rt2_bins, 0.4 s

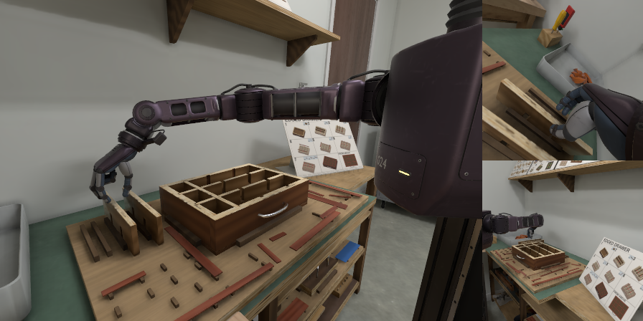R 660 -93 117, 0 0 -100, 65 76 0, 25, tips 13 20 105, 20 58 106, 5 58 106, -9 34 55, -18 33 50. Base. Camera 318 347 322, 11 -96 -25, -99 -11 0

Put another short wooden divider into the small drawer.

0 128 129 124 127 127 129 174 128 128 128 128 128 128 128 128 128 128 128 128 128 128 128 128 128 128
